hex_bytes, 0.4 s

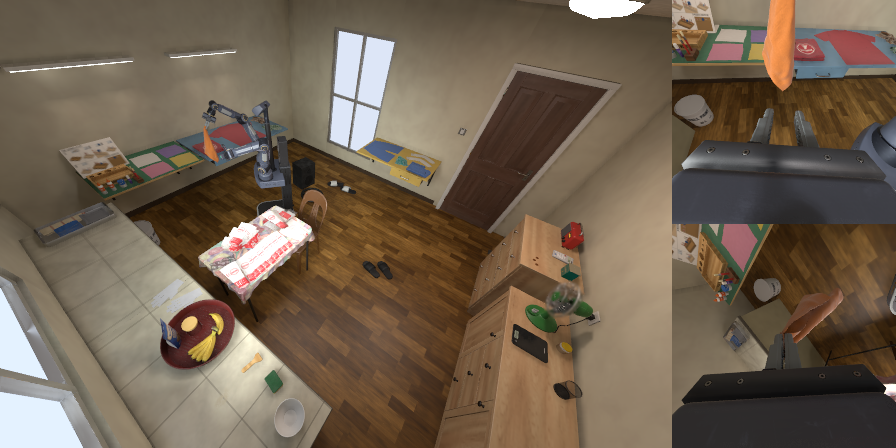R -1172 1013 2197, -47 85 -25, 81 53 24, 2. L -982 1196 1993, -61 50 62, 71 0 70, 30. Base. Camera 1563, 7 71 70, 100 -10 0

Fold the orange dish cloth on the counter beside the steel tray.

7FB80D7F2800800800FFF8028117F4800800800B9A9407CC838
